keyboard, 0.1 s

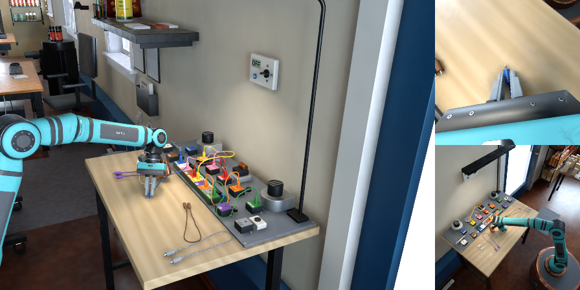R -261 784 1393, -5 88 -48, -99 1 12, 12. Camera 802, 1 38 93, 100 -2 0

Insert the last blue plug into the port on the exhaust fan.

> d1 r11 w4 x12
